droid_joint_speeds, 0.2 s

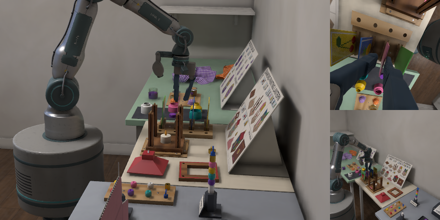R joints 35 13 112 1 57 -74, 401 -259 123, -3 3 -100, -62 78 4, 20. Torso joints 26. Base. Camera -904 -1453 637, 68 66 -30, 70 -71 1

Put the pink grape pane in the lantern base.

[0.00, 0.09, 0.07, 0.00, -0.16, 0.00, 0.78, 0.000, 0.000, 0.000, 0.00]
